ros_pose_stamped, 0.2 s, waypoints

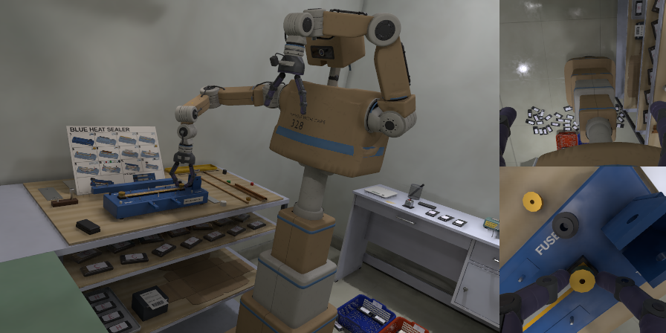R 339 -447 97, 0 0 -100, -71 71 0, 24, tips 0 -20 146, 0 20 147. L 342 59 524, 0 0 -100, 0 -100 0, 126, tips 0 75 146, 0 -74 147. Base. Camera 1171 760 600, -69 -68 -25, -72 68 15
right_pose: {position: {x: 0.3389, y: -0.4471, z: 0.0975}, orientation: {x: 0.383, y: -0.924, z: -0.001, w: 0.000}}
right_gripper: {position: 0.0240}
right_thumb: {thumb_x: 0.0000, thumb_y: -0.0203, thumb_z: 0.1461}
right_index: {index_x: 0.0000, index_y: 0.0203, index_z: 0.1466}
left_pose: {position: {x: 0.3418, y: 0.0592, z: 0.5236}, orientation: {x: -1.000, y: 0.000, z: 0.001, w: 0.001}}
left_gripper: {position: 0.1261}
left_thumb: {thumb_x: 0.0000, thumb_y: 0.0746, thumb_z: 0.1460}
left_index: {index_x: 0.0000, index_y: -0.0740, index_z: 0.1465}
base: {forward: 0.0000, left: 0.0000, turn_left: 0.000}

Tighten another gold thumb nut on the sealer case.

right_pose: {position: {x: 0.3394, y: -0.4464, z: 0.0956}, orientation: {x: 0.371, y: -0.929, z: -0.001, w: 0.000}}
right_gripper: {position: 0.0060}
right_thumb: {thumb_x: 0.0000, thumb_y: -0.0153, thumb_z: 0.1461}
right_index: {index_x: 0.0000, index_y: 0.0153, index_z: 0.1466}
left_pose: {position: {x: 0.3419, y: 0.0591, z: 0.5235}, orientation: {x: -1.000, y: 0.000, z: 0.002, w: 0.001}}
base: {forward: -0.0001, left: 0.0000, turn_left: 0.000}
